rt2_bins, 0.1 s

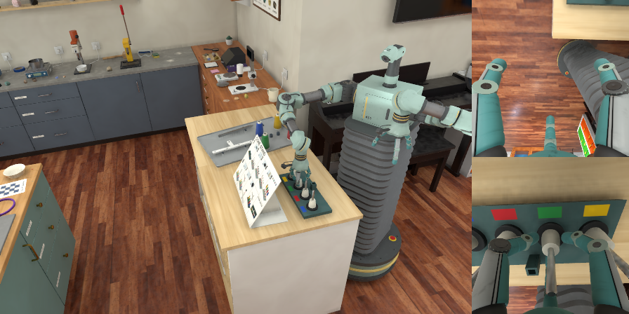R 507 -189 66, 0 0 -100, -90 -44 0, 44, tips 0 -30 146, 26 15 147, -26 15 146. L 404 206 377, 0 0 -100, 0 -100 0, 142, tips 0 82 147, 71 -41 147, -71 -41 147. Base. Camera 1721 605 1232, -57 -59 -57, -70 72 -5

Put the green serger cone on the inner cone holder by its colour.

0 128 128 137 128 128 128 176 128 128 128 128 128 128 128 128 128 128 128 128 128 128 128 0 128 128 128 128 128 128 128 128 128 128 128 128
